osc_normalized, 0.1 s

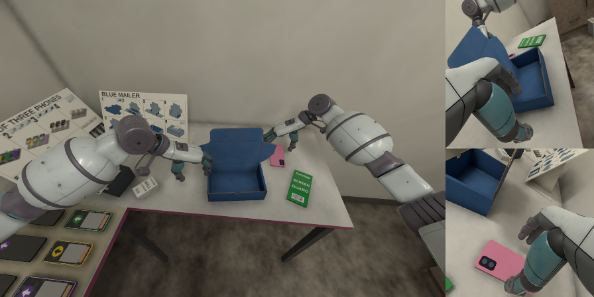R 733 -293 64, -1 0 -100, 18 98 0, 86, tips 21 5 153, 30 111 155, 6 111 154. L 539 90 139, 4 -2 -100, -30 95 -3, 69, tips 21 -13 153, 30 -102 154, 5 -103 154. Base. Head -2 47. Camera 181 -3 651, 68 -2 -73, -3 -100 0

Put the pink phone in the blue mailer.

[0.001, -0.005, -0.063, 0.000, 0.000, 0.000, -0.45, 0.000, 0.000, 0.000, 0.000, 0.000, 0.000, 0.000, 0.000, 0.000, 0.000, 0.000, 0.000, 0.000, 0.000, 0.000, -0.16, 0.000, 0.000, 0.000, 0.000, 0.000, 0.000, 0.000, 0.000, 0.000, 0.000, 0.000, 0.000, 0.000, 0.000]
